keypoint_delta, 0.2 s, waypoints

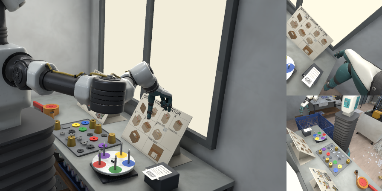R 95 463 1193, 9 100 2, 69 -8 72, 96, tips 15 -12 123, 23 106 124, 6 106 125, -10 40 66, -22 39 60. Base. Camera 827, 2 31 95, 100 -7 0

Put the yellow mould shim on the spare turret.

R500510494500499498501500498t500500500i500500500m500500500r500500500l500501501
